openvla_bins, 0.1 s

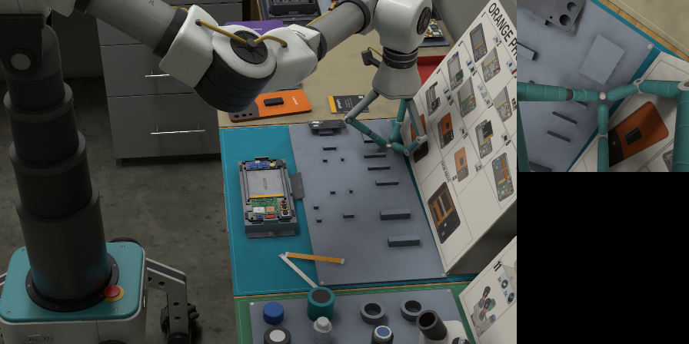R 243 -33 1607, 0 78 62, 100 -5 6, 13, tips 0 -13 167, 11 7 167, -11 7 167. Base. Camera 958, 0 -78 -62

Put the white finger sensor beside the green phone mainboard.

128 128 128 128 128 128 19 128 128 128 128 128 128 128 128 128 128 128 128
